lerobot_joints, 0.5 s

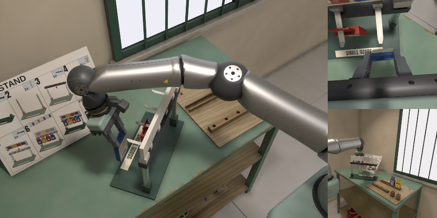R joints -16 76 72 46 120 -104 24, 544 386 211, -26 -19 -95, -59 81 0, 39. Torso joints 580. Camera 25 591 980, 53 -37 -76, -58 -82 0
{"j1.pos": -15.9, "j2.pos": 76.3, "j3.pos": 71.6, "j4.pos": 46.2, "j5.pos": 120.0, "j6.pos": -104.2, "j7.pos": 24.0, "grip.pos": 36, "t1.pos": 580.1}

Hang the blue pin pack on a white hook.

{"j1.pos": -9.4, "j2.pos": 75.1, "j3.pos": 74.6, "j4.pos": 59.3, "j5.pos": 120.4, "j6.pos": -101.4, "j7.pos": 30.3, "grip.pos": 33, "t1.pos": 581.0}
